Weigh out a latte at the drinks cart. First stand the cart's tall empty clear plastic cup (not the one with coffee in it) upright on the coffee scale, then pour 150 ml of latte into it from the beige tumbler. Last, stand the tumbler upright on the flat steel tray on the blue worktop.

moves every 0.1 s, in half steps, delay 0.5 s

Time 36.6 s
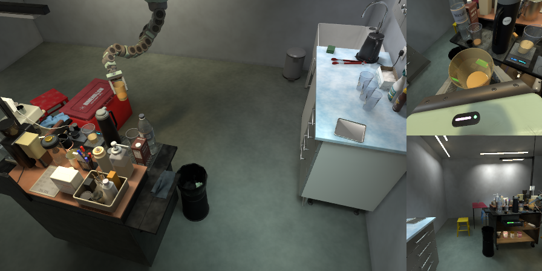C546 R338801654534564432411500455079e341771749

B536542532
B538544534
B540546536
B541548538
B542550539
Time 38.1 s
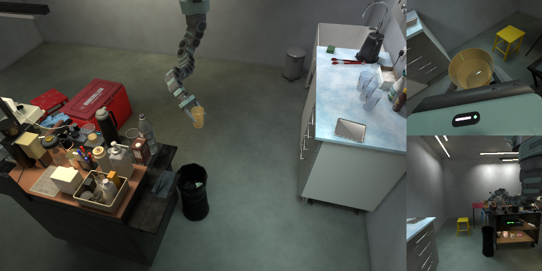C546 R489801573559564451435500424079e452771663

B545554542
B545552541
B544551540
B542550539
B541548538
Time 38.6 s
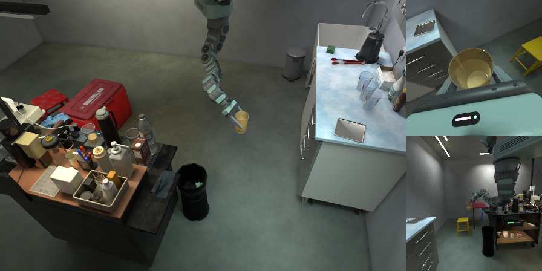C546 R560801559566564461449500414079e508771641

B540546536
B538544534
B536542532
B534539531
B532536529
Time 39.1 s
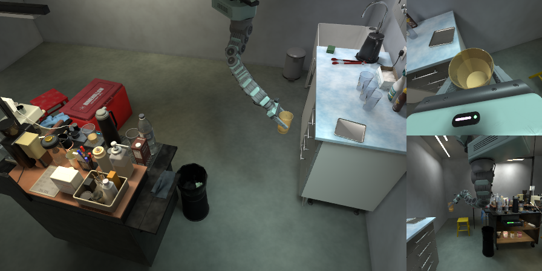C546 R627801557571564472463500407079e563771629

B529534527
B527531524
B524528522
B522524520
B519521517
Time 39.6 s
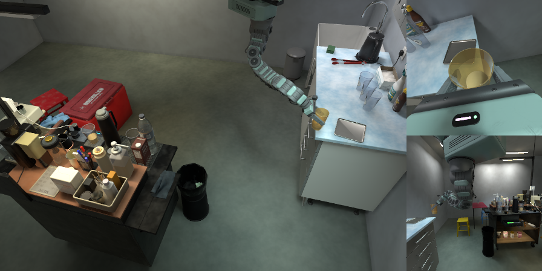C546 R681801562574564482476500403079e610771626

B516518514
B513515512
B510511509
B507508506
B504504503
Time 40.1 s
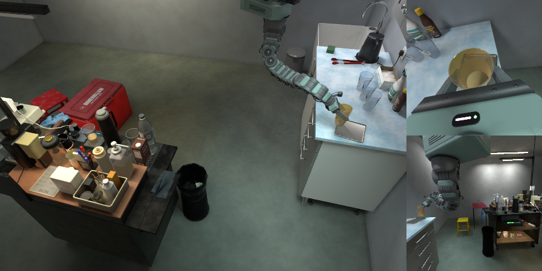C546 R718801570576564488484500401079e643771628

hold
hold
hold
hold
hold
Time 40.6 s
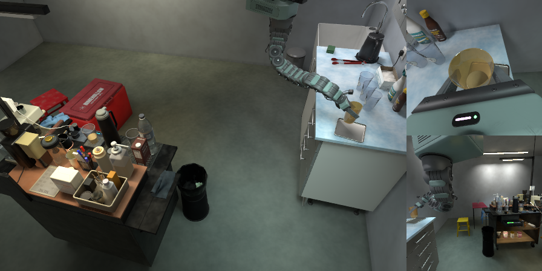C546 R733801575576564491488500401079e658771630

hold
hold
hold
hold
hold
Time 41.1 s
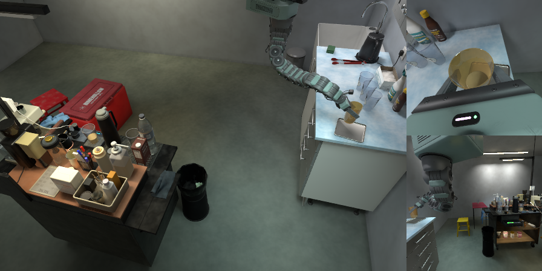C546 R732801575576564491488500401079e658771630

hold
hold
hold
hold
hold
